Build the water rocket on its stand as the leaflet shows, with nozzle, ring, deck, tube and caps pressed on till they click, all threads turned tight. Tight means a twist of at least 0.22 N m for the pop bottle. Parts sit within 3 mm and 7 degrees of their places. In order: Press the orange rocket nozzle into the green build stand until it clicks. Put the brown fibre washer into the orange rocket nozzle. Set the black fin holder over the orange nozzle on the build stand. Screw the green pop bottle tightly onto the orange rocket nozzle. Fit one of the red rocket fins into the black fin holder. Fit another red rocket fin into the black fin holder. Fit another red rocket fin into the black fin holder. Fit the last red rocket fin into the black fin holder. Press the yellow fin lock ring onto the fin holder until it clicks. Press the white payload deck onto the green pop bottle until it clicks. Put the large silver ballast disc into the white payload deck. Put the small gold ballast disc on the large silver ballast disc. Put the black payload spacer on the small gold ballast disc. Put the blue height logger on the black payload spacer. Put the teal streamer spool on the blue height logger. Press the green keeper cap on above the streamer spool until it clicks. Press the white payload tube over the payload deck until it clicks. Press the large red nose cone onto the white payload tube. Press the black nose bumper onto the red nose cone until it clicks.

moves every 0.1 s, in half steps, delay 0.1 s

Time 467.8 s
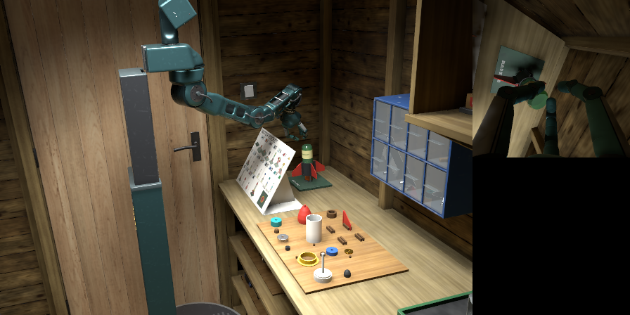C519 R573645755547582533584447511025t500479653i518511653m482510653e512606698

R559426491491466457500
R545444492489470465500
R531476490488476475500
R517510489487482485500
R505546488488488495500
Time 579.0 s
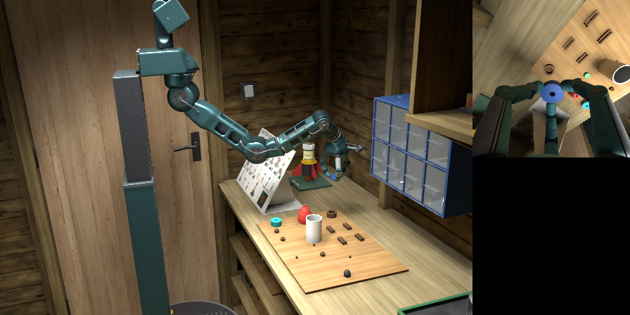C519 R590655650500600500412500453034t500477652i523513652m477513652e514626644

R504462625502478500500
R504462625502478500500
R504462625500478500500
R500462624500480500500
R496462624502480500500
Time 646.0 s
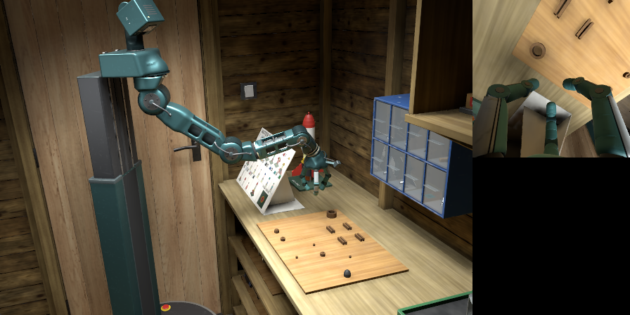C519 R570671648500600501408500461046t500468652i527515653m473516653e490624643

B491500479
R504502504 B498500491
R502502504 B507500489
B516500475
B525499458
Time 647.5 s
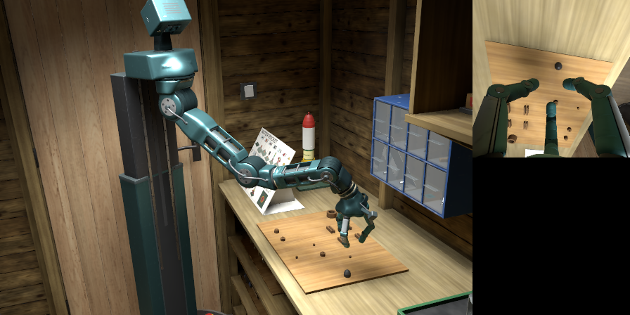C519 R581672549500600501400500510046t500468652i527515653m473516653e506624584

R499496508
hold
hold
hold
R500502498
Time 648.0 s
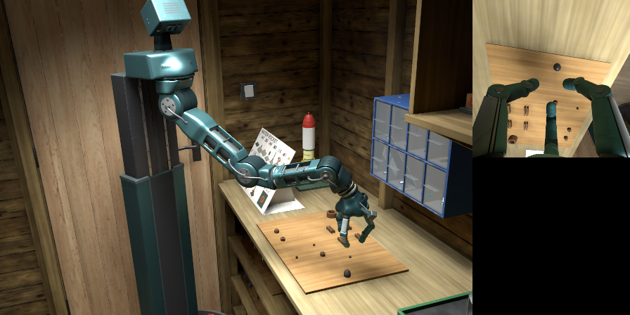C519 R581671550500600500401500510046t500468652i527515653m473516653e506624583

hold
hold
hold
hold
R500520494
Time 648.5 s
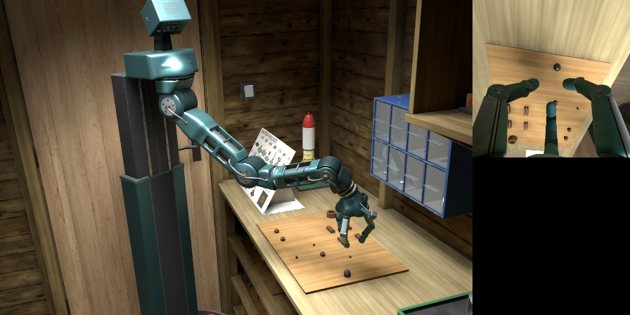C519 R581672550500600500401500510046t500468652i527515653m473516653e506624583

R499540490500502500500
R493558487
R491568485500502500500
R489560487500504500500
R491542489
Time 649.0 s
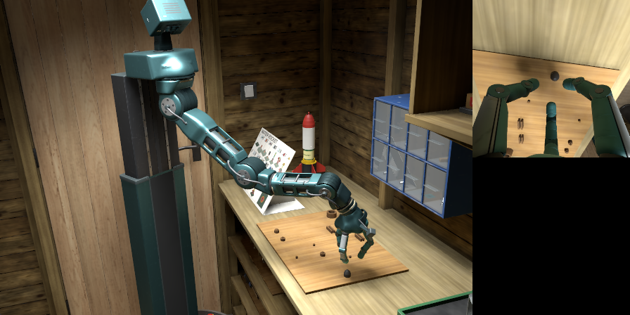C519 R579685547499600501401499512046t500468652i527515653m473516653e505625582

R494522496
hold
hold
R500500500498500500500
hold
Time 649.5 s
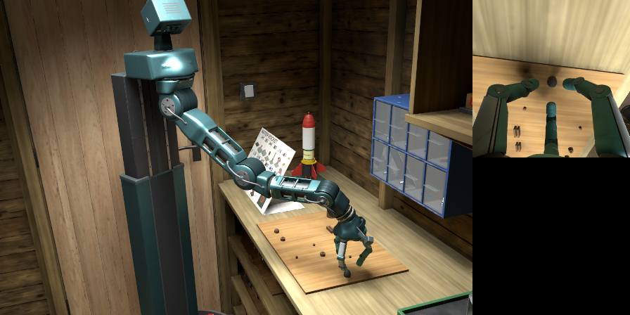C519 R578689546500600500401500513046t500468652i527515653m473516653e504625581

R500512502t500504500i495497500m505497500
R498532502
R498544502t500504501i495497500m505497500
R498540502t500504501i495497500m505497500
R500526500t500505500i495497500m505497500
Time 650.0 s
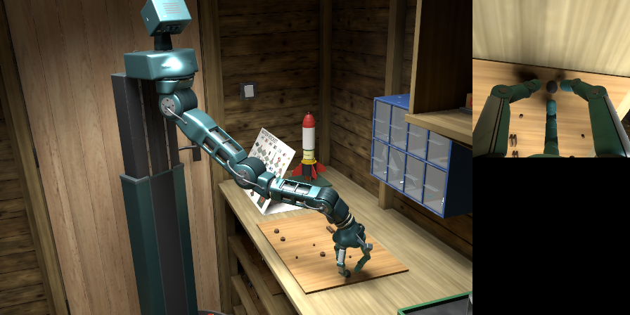C519 R578696546500600500401500513035t500473653i522513653m478513653e505625581

R500510500t500506500i495497500m505497500
Rt500506500i495497500m505497500
Rt500506500i495497500m505497500
Rt500506500i495497500m505497500
Rt500501499i499499499m503498499
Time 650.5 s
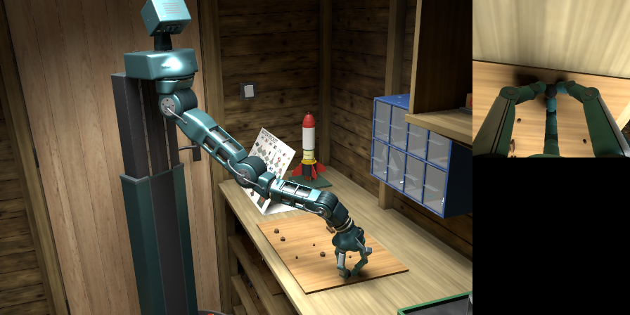C519 R578698546500600500401500513020t500481653i515509653m484509653e505624581

Rt500505497i494496496m506496496
R502490498t500509495i489494493m511494493
R504468498t500512495i485492492m514492492
R512440497500498500500
R524414496502496498500
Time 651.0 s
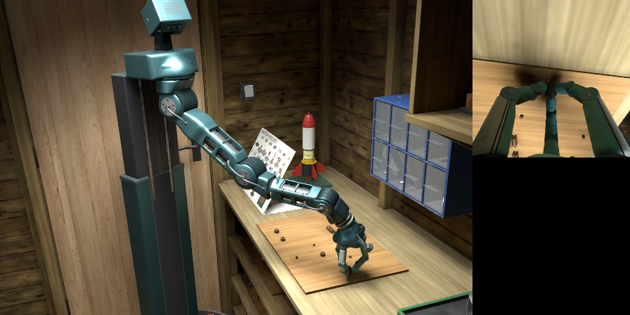C519 R578694546500600500401500513016t500483652i514508652m486508652e505624581

R535392491502496498500
R537384491502494500500
R537378493502492500500
R533376495500492500500
R526374498500494500500
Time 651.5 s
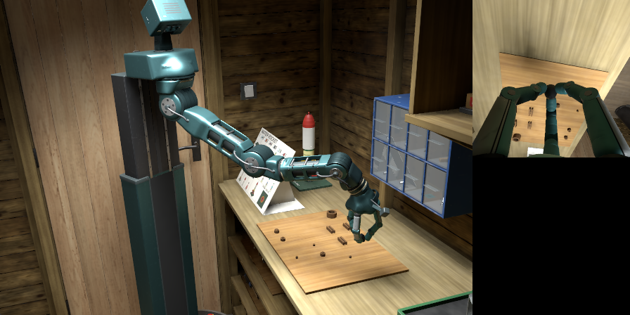C519 R588663544501600501400501507016t500483652i513508652m486508652e512613578

R520372500500494500500
R514372501500494500500
R510372505500494502500
R504378506500494502500
R497386508500494502500
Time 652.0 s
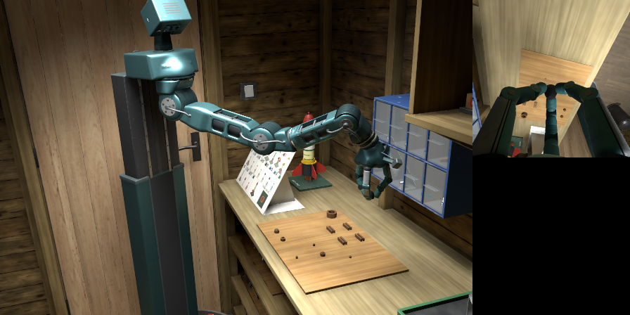C519 R592628544501600500400501501016t500483652i513508652m486508652e519594575

R495406510500494500500
R495434508500496500500
R496462504
hold
hold
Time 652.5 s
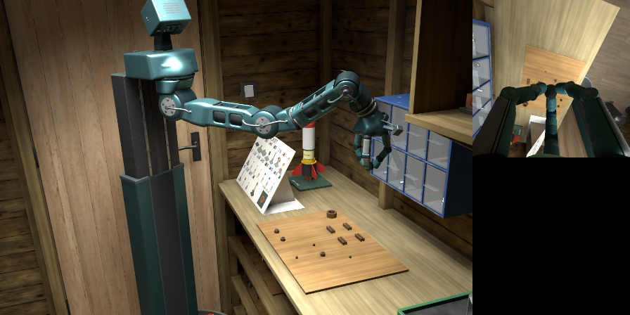C519 R591609546500600500400500497016t500483652i513508652m486508652e522581574

hold
R500500500
B498500504
B491500514
B482500526
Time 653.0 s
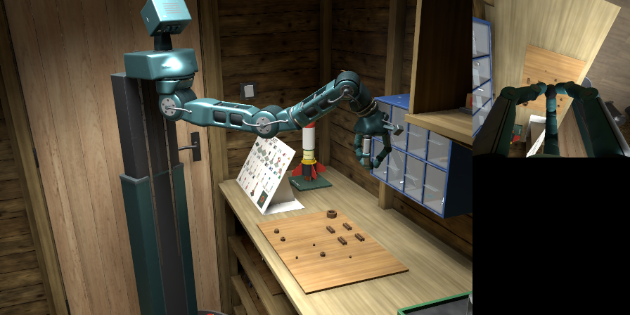C519 R592609548500600501400500496016t500483652i513508652m486508652e522581575

R499496510 B473499536
R497494512498500500500 B465499544
R495494508 B459499553
B455499560
B454498566
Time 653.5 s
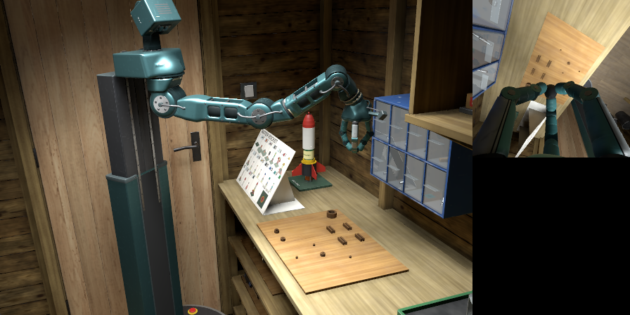C519 R590609592500600500403500477016t500483652i513508652m486508652e517580601

R498500500 B454498567
R500500502 B457498564
B461499558
B466499551
R503502492 B473500540
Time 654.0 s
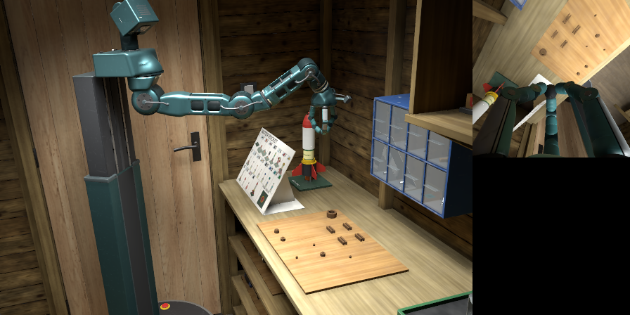C519 R574608647500600500411500454016t500483652i513508652m486508652e502580638

B483500527
R505504492 B492500513
R507504493 B501501509
B509501518
R506502500 B517501535
